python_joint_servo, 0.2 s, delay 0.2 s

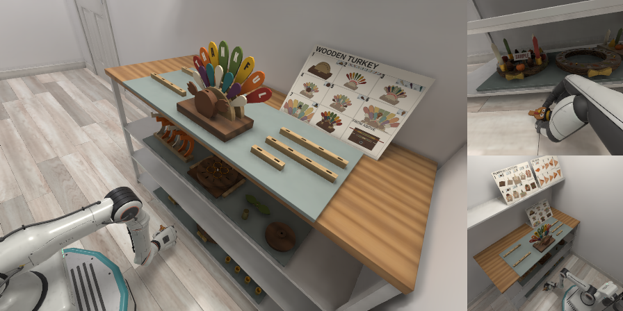R joints -8 89 95 136 66 -144, 577 223 60, 7 66 -75, 99 -10 0, 18, tips 21 40 176, 21 95 178, 9 63 89, -14 60 80, -31 60 72. Torso joints 97. Base. Camera 376 -487 1297, 54 54 -65, 78 -62 12
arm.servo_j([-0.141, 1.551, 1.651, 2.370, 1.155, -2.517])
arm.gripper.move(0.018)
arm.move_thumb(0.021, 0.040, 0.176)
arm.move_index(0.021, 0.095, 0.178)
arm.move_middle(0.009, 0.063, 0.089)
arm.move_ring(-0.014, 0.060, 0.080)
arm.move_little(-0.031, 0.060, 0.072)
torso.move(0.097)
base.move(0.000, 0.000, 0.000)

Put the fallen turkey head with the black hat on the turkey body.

arm.servo_j([-0.132, 1.516, 1.699, 2.353, 1.168, -2.522])
arm.gripper.move(0.002)
arm.move_thumb(0.022, 0.053, 0.173)
arm.move_index(0.023, 0.082, 0.174)
arm.move_middle(0.009, 0.064, 0.089)
arm.move_ring(-0.014, 0.061, 0.080)
